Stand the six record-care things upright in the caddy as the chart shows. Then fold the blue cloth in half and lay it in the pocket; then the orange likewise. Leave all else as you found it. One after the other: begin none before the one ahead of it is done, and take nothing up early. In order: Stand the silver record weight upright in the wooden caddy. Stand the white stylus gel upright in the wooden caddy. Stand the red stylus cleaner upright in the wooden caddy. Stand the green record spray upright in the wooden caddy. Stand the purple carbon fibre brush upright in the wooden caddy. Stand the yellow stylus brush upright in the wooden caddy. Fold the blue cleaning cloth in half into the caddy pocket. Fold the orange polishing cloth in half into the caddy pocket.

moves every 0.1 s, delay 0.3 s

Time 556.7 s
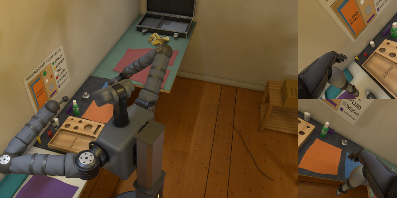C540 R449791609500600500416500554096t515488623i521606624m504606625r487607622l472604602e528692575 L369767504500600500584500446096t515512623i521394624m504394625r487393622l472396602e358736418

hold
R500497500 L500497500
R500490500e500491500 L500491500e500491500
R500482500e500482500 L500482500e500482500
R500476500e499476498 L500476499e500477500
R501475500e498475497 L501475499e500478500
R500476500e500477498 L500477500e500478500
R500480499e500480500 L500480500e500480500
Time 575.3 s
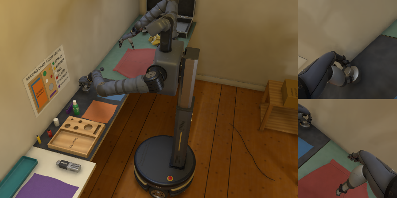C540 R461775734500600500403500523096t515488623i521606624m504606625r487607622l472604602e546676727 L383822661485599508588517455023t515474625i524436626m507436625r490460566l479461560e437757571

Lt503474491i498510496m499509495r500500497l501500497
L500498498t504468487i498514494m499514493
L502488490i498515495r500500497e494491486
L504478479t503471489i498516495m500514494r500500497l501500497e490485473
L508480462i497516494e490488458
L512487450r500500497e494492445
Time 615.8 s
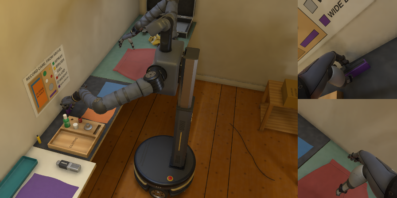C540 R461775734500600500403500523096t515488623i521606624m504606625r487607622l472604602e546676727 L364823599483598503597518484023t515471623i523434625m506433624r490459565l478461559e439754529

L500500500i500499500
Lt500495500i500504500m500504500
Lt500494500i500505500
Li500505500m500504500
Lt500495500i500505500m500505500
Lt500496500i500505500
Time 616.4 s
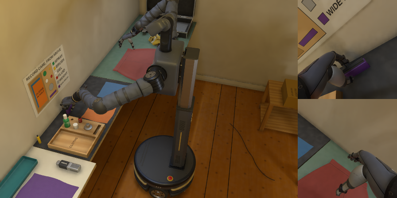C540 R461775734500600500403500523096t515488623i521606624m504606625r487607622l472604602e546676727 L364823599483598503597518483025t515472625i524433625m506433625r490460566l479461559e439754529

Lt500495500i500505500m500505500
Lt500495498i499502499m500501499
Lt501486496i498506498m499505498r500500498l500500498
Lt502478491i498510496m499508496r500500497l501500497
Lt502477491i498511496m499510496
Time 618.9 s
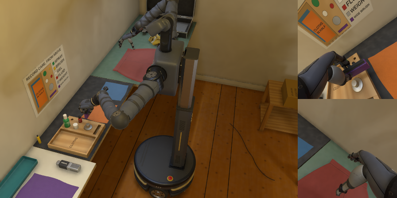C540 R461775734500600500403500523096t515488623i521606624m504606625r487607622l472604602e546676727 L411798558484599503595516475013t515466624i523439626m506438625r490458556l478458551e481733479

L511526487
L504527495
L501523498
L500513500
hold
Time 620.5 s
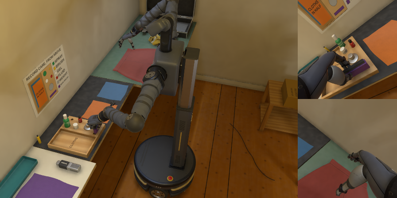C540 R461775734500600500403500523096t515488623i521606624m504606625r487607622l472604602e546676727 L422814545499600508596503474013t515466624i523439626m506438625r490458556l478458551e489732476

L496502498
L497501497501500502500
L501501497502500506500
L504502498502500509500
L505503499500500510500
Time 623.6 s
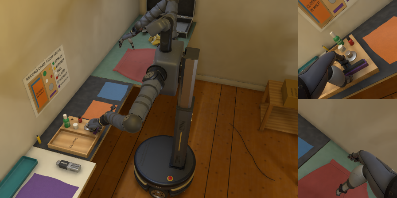C540 R461775734500600500403500523096t515488623i521606624m504606625r487607622l472604602e546676727 L421821545490599508596512474028t515474624i523431626m506431625r490460560l478459554e487734476

Lr500499503
Lr500500502
L501497500500501500500l501500501
L501484503499504499500
L500468507498508498500t500499500
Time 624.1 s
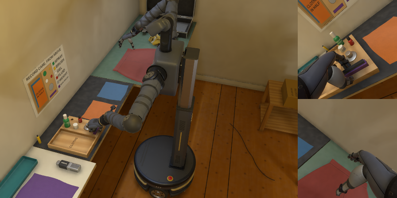C540 R461775734500600500403500523096t515488623i521606624m504606625r487607622l472604602e546676727 L421821545490599508596512474030t515476624i523431626m506432625r490459565l478460558e487734476

L496458512496513497500t500498500l500501501
L490454516495516497500
L482457520496517496500
L476463521497516496500
L476469519497514497500e471500510
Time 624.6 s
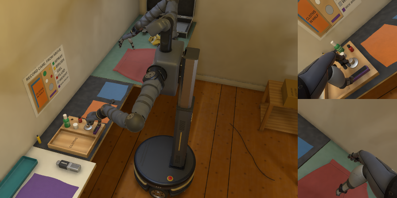C540 R461775734500600500403500523096t515488623i521606624m504606625r487607622l472604602e546676727 L419804549494600504590507457030t515476624i523431626m506432625r490460566l479461559e489731475

L480476516497510498500
L488487509499505499500
hold
L500499500
L500500499500500500500
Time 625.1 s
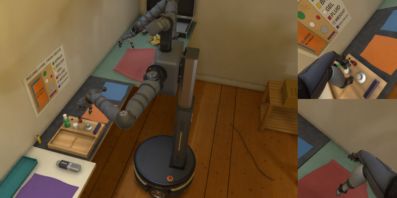C540 R461775734500600500403500523096t515488623i521606624m504606625r487607622l472604602e546675727 L409789558500600500579500438029t515475624i523431626m506432625r490460566l479461560e477731480

hold
L500500500
hold
Lt500504501i500495501m500503498
Lt500515502i498483502m499516486
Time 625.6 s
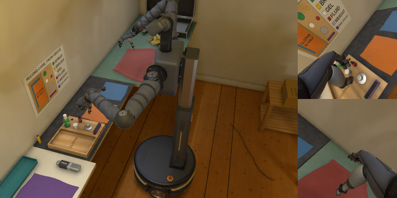C540 R461775734500600500403500523096t515488623i521606624m504606625r487607622l472604602e546675727 L409789558500600500579500438029t515475624i523431626m506432625r490460566l479461560e477731480

Lt500527501i495472500m499524469
Lt500531498i494471497m500520458
Lt500524497i494479496m501508468
Lm501501480
Lm501500492
hold
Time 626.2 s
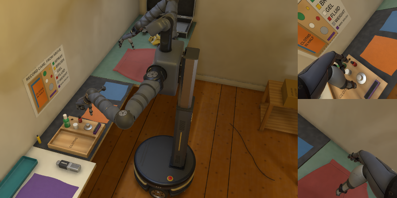C540 R461775734500600500403500523096t515488623i521606624m504606625r487607622l472604602e546675727 L409789558500600500579500438060t515504625i518401626m505456588r490460566l479461560e477731480

L498500500t500492501i499504501
L491502496501495501500t500483502i499512502m500500499
L483504493501490502500t500484501
L479505491501488503500t500488500i500514500
L478504491502487503500t500490500i500511500
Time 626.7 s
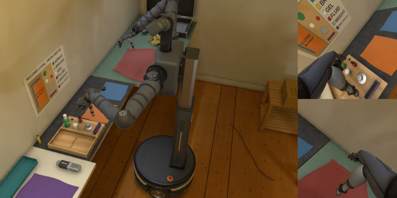C540 R461775734500600500403500523096t515488623i521606624m504606625r487607622l472604602e546675727 L408789557500600500579500439067t515508624i515396624m507456575r490460566l479461560e477731480

L478504491502487503500t500486500i500511500
L476504490502486503500t500485500i500512500
L476505490502486503500i500512500
L476505490502486504500t500491500i500512500
L476505490502486504500t500501500i500503500
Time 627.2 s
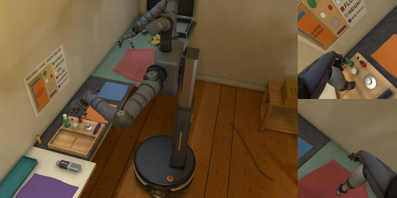C540 R461775734500600500403500523096t515488623i521606624m504606625r487607622l472604602e546675727 L396791553495600503591506459035t515486625i515416626m506456574r490460566l479461560e474733482

L476504490501486503500t501492498i501510498m500500498r500500499l500500499
L476505491501486503500t500497500i500504500m499500500r500500501l501500500e487501508
L476505491502485503500t501492499i501509499m500500499r500500499l500500499
L476504490502486503500t500501501i500500501m500500501r500500501l500500501
L476504490502486503500t500495499i500505499r500500499l500499500
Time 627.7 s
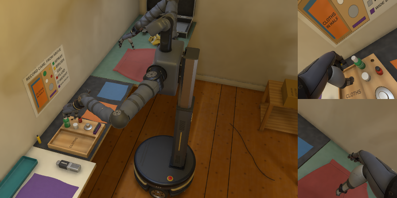C540 R461775734500600500403500523096t515488623i521606624m504606625r487607622l472604602e546675727 L383794547488599504598512485017t515475624i515431625m506456573r490460565l478461559e468735486

L476504490501486504500t499502500i499498500r500500501l500500501
L476505491501486504500
L476505491502486503500
L476505490502486503500
L476504490502486503500
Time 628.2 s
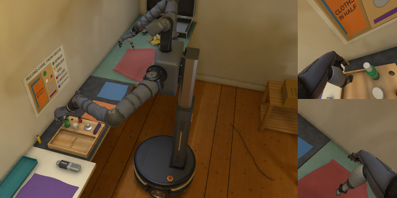C540 R461775734500600500403500523096t515488623i521606624m504606625r487607622l472604602e546675727 L369797542481598503598518512011t515471624i515435625m506456574r490460566l478461560e461738491

L476505491501485503500
L476505491501485504500
L476505491502486504500
L476505490502486503500
L476505491501486503500
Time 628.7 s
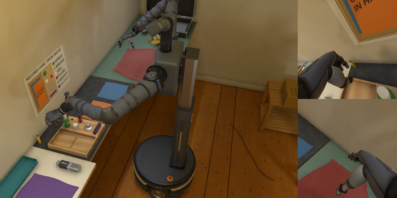C540 R461775734500600500403500523096t515488623i521606624m504606625r487607622l472604602e546675727 L356799536476597501590522538014t515474624i515433625m506456574r490460566l478461560e453742499

L476505491501486503500e483504525
L477506491502486503500
L480508493502488503500
L484511494501491503500
L487512495500493502500
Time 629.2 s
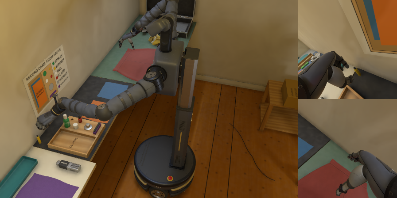C540 R461775734500600500403500523096t515488623i521606624m504606625r487607622l472604602e546675727 L342802531471596497575525561014t515474624i515433625m506456574r490460566l478461560e445746511

L490512496500494501500
L495508498500496501500
hold
hold
hold
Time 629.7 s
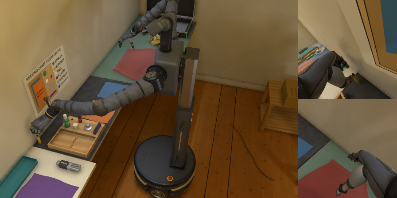C540 R461775734500600500403500523096t515488623i521606624m504606625r487607622l472604602e546675727 L335808528468595495564526572014t515474624i515433625m506456574r490460566l478461560e440750522

L500508500
L499516501
L500520501
L500519501500501500500
L500517500
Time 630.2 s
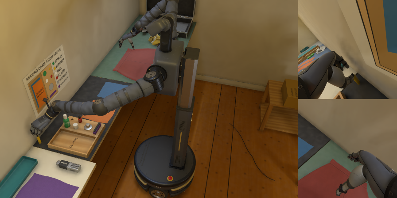C540 R461775734500600500403500523096t515488623i521606624m504606625r487607622l472604602e546675727 L335811528468594494564526573014t515474624i515433625m506456574r490460566l478461560e440751524

L501513499
L501507500
hold
hold
hold
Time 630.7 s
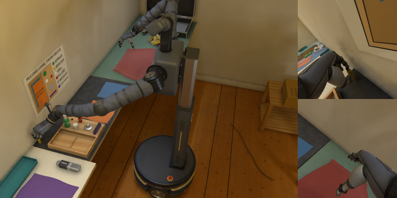C540 R461775734500600500403500523096t515488623i521606624m504606625r487607622l472604602e546675727 L335819528468594495564526572014t515474624i515433625m506456574r490460566l478461560e440755527

Lt500496500i500503500
hold
Li500503500
Lt500497500i500504500
Lt500497500
Li500504500
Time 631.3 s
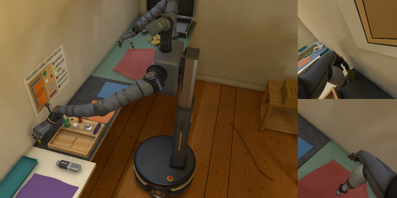C540 R461775734500600500403500523096t515488623i521606624m504606625r487607622l472604602e546675727 L335820528468594495564526572009t515470624i515435625m506456574r490460566l478461560e440755527

Lt500497500i500504500
Lt500499500i500502500
Lt501496499i501504499r500500499l501500499
Lt501492497i501508497m500500497r500500497l501500497
Lt501488496i502511496
Lm500500497r500500497
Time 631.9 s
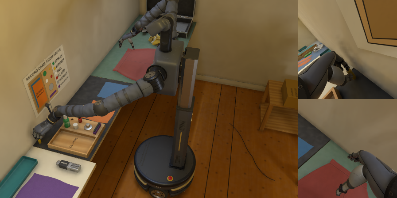C540 R461775734500600500403500523096t515488623i521606624m504606625r487607622l472604602e546675727 L335820528468594495564526572005t515468624i515439626m506456574r490460566l478461560e440755527

Lt501488497i502510497m500500497r500500497l501499497
Lm500500497
L500492500t501487496i501511496m500500497r500500497
L500478500i501512496m500500497r500500497l500500498
L500466500i502513496m500500497l500500498e499483486
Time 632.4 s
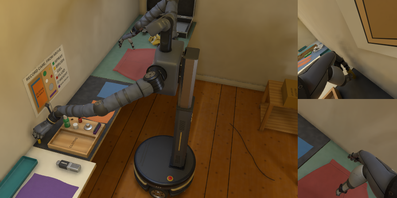C540 R461775734500600500403500523096t515488623i521606624m504606625r487607622l472604602e546675727 L335820528468594495564526572003t515466624i516440625m506456570r490460562l479461556e440755527

L500462500t502487496m500500497r500499497l500500498e500480486
L502462503e502481486
L504462508m500500497l500499498e502484488
L509470520501502499500e501487491
L516483537502503498500m500499498r499499499e502492495
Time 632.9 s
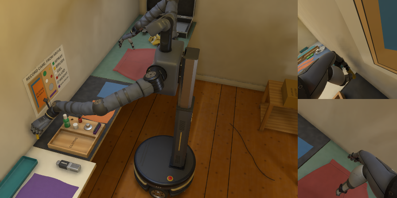C540 R461775734500600500403500523096t515488623i521606624m504606625r487607622l472604602e545675727 L335805528467594494564526572003t515466624i516440625m507456566r490459558l479460553e440747520

L524494547502504498500e501499498
L530499549502504498500e501501498
Re502503502 L536501545501504498500r500499499l500499500e502501496
L541501541501504498500e503501495
L544501538502503498500e503502495
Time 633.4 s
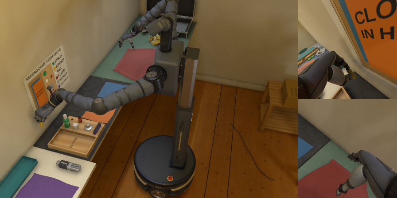C540 R461775734500600500403500523096t515488623i521606624m504606625r487607622l472604602e545675727 L343794545469595498568523569004t515466624i516441625m507455563r490458557l478459551e441744517

L546501536502503498500e502503497
L545504533501503498500e501505500
L540510529501503498500e500507503
L531519522501502498500
L519526513
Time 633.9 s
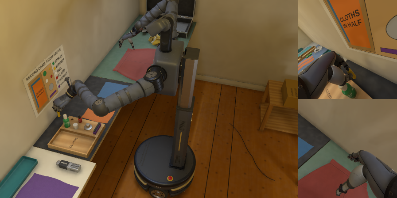C540 R461775734500600500403500523096t515488623i521606624m504606625r487607622l472604602e546676727 L366795567471596503573520565004t515466624i516441625m507455563r490458556l478458551e443745515

L509527506
L503525502
L501518501
L500508500
hold
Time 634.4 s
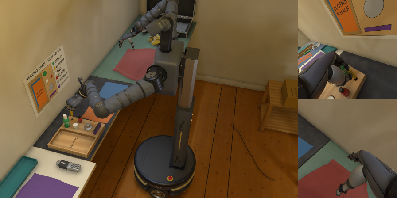C540 R461775734500600500403500523096t515488623i521606624m504606625r487607622l472604602e546676727 L378806575473596504575518564004t515466624i516441625m507455563r490458556l478458551e443752517

hold
L500501496503500503500
L501502493505501507500
L501503491506501509500e509501485
L501504491506500509500
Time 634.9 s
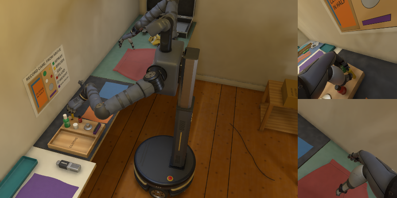C540 R461775734500600500403500523096t515488623i521606624m504606625r487607622l472604602e546676727 L378809575473596505575518564004t515466624i516441625m507455563r490458556l478458551e444753516

L501504495
L501504499501500502500
L502503499
L503502498500500499500
L500501499498500496500
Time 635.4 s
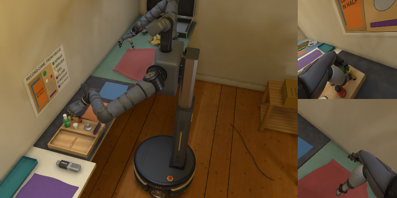C540 R461775734500600500403500523096t515488623i521606624m504606625r487607622l472604602e546676727 L378811572461591513572522565004t515466624i516441625m507455563r490458556l478458551e448754511

L497500502496500493500
L494501504495500491500t503487496
L494502504496500491500
L496501502497500494500
hold
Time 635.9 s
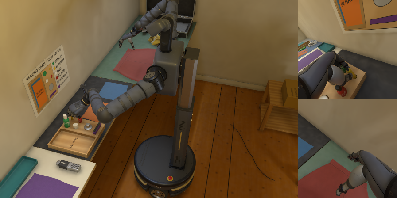C540 R461775734500600500403500523096t515488623i521606624m504606625r487607622l472604602e546676727 L378812572467594509574519565004t515466624i516441625m507455563r490458556l478458551e446754514

L501500499500500500500
hold
L500501500
L499504500
L499508500
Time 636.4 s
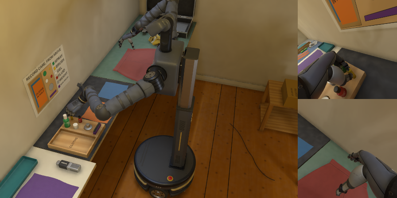C540 R461775734500600500403500523096t515488623i521606624m504606625r487607622l472604602e546676727 L377813573474596506575516564004t516466624i516441625m507455563r490458556l478458551e445753515

L500509500
L500508500
L500505500
hold
hold
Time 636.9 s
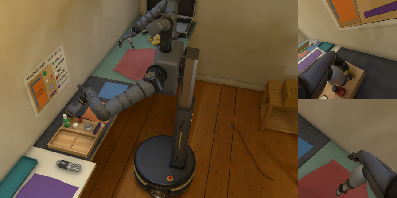C540 R461775734500600500403500523096t515488623i521606624m504606625r487607622l472604602e546676727 L377816573474596506575516564004t516466624i516441625m507455563r490458556l478458551e445755516

hold
Re510511508
Re519523516
Re521529518
Re519530516
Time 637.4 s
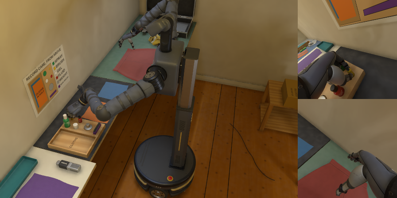C540 R461775734500600500403500523096t515488623i521606624m504606625r487607622l472604602e548678728 L376817573474596506575516564004t516466624i516441625m507455563r490458556l478458551e445755516

Re517531514
Re515532513
Re513532511
Re511530509
Re509529508
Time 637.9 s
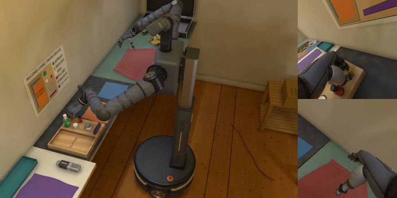C540 R461775734500600500403500523096t515488623i521606624m504606625r487607622l472604602e558694737 L377817573474596506575516564004t516466624i516441625m507455563r490458556l478458551e445755516

Re507526507 Lt501488496i501511496
Re503517504 L500500500t500495499i500505499
Lt500501500i500499500
Lt500502500i500498500
Lt500503500i500497500
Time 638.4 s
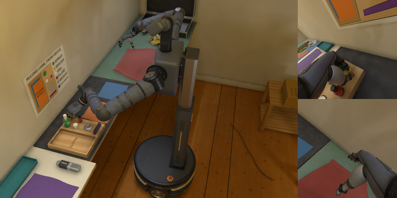C540 R461775734500600500403500523096t515488623i521606624m504606625r487607622l472604602e562708741 L377817573474596506575516564004t516466624i516441625m507455563r490458556l478458551e445755516

Lt500504500i500496500
Lt500505500i500495500m500500502r500502502l500501501
Li500496500m500501507r500502506l500500503
Lt499503500i499497500m500500506r500500505l500501504
Lm500501504r500500503l501503504
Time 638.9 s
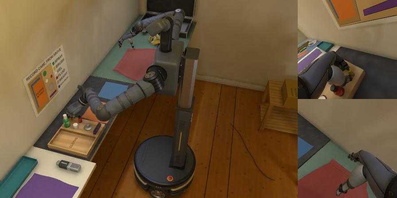C540 R461775734500600500403500523096t515488623i521606624m504606625r487607622l472604602e562708741 L377817573474596506575516564010t516471624i516436625m507455563r490458556l478458551e445755516

Lm500500502r500500502l501502505
Lm500500502r500500502
Lm499499503r500500503
Lm499500502l500500502
L500499500m500500502r500500502
